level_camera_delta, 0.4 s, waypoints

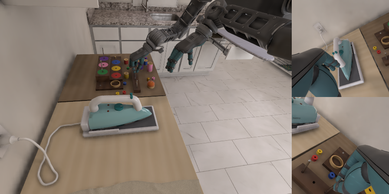R -34 476 745, -10 99 -3, -94 -10 -33, 0, tips 15 37 125, 16 54 126, 6 44 73, -10 40 65. L 166 313 554, 0 100 0, 91 0 41, 96, tips 15 12 123, 21 -106 124, 4 -106 125, -13 -107 122. Base. Camera 567, 4 68 73, 100 -6 0

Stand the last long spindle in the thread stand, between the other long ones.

R500488500t501504499i501496498m500500497r500500496 L500500500 B500500500
